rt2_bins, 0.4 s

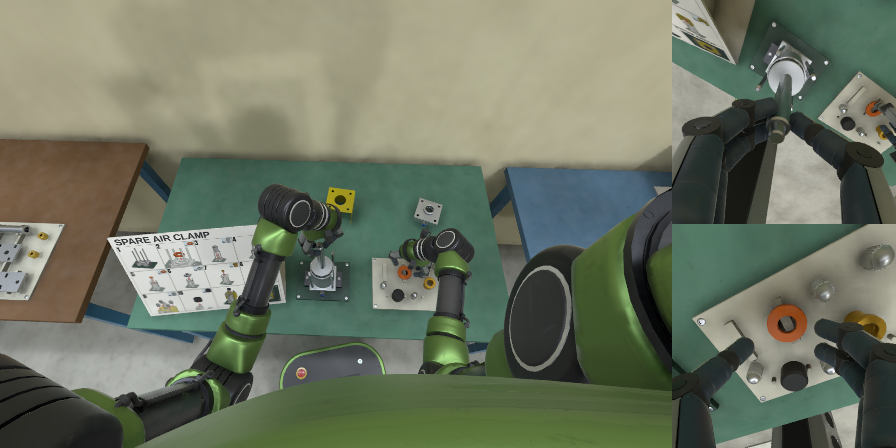R 365 -289 73, 0 0 -100, -55 -84 0, 52, tips 0 -35 146, 12 34 147, -12 34 147. L 392 -32 292, -3 6 -100, 25 -97 -6, 8, tips 0 11 144, 12 -13 146, -12 -14 146. Base. Camera 95 -13 1001, 44 -8 -89, -19 -98 0

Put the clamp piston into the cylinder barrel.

0 128 128 128 128 128 128 150 128 128 128 128 128 128 128 128 128 128 129 118 128 128 128 255 128 128 128 128 128 128 128 128 128 128 128 128
